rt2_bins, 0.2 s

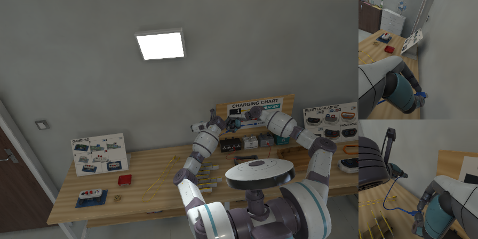R 865 -162 1085, -16 55 -82, 91 41 9, 0, tips 24 42 134, 27 70 135, 9 55 84. L 987 50 1086, 80 1 -60, 9 -99 10, 2, tips 22 -43 153, 25 -74 155, 9 -56 78. Base. Camera -441 329 2186, 82 -9 -57, -19 -97 -12

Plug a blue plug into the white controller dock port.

0 128 128 128 128 128 128 255 128 128 128 128 128 128 128 128 128 128 128 128 128 128 128 255 128 128 128 128 128 128 128 128 128 121 101 125
